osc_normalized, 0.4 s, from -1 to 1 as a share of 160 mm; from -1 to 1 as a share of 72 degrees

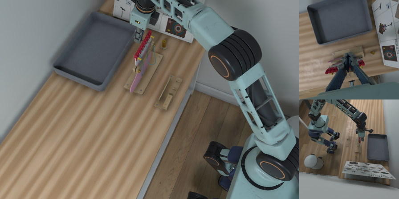R 620 -246 980, 20 0 -98, 2 -100 0, 1. Base. Camera 262 346 1825, 22 -39 -89, -90 -44 -3

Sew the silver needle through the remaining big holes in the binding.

[0.013, 0.000, 0.006, 0.000, 0.000, 0.000, 1.00, 0.000, 0.000, 0.000]
